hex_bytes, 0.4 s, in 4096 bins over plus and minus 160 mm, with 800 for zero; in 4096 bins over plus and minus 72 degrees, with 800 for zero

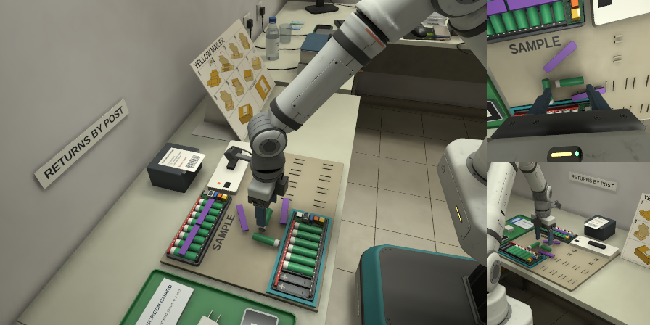R 28 591 493, 0 100 0, 40 0 92, 69. Base. Camera 1408, -3 66 75, 100 5 0

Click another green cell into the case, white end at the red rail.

82381F8058037FD7BC5FF800800800
